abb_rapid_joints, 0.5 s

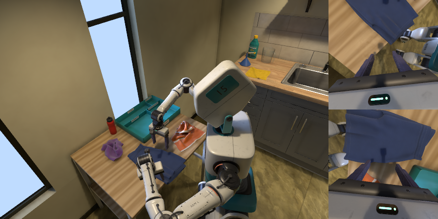R joints 107 35 -113 103 -78 75 -6, 450 -154 90, -1 1 -100, 93 -36 -1, 95. L joints 97 50 -94 113 104 -79 -1, 405 145 130, -5 -23 -97, -89 -43 15, 69. Torso joints 328. Base. Camera 156 739 1132, 21 -76 -62, -97 -21 -7
T_ROB_R: MoveAbsJ [107.4,35.4,-113.0,103.0,-78.1,74.6,-5.9], vmax, fine, tool0;
T_ROB_R: g_MoveTo 94.9;
T_ROB_L: MoveAbsJ [97.3,49.6,-93.6,113.0,103.7,-79.2,-1.2], vmax, fine, tool0;
T_ROB_L: g_MoveTo 69.2;
Set_torso [328.5];
Set_base [0.0,0.0,0.0];

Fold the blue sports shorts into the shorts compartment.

T_ROB_R: MoveAbsJ [104.8,29.7,-111.1,84.4,-75.2,78.3,-14.7], vmax, fine, tool0;
T_ROB_R: g_MoveTo 68.1;
T_ROB_L: MoveAbsJ [97.8,39.3,-96.4,116.7,97.6,-78.4,29.4], vmax, fine, tool0;
T_ROB_L: g_MoveTo 56.2;
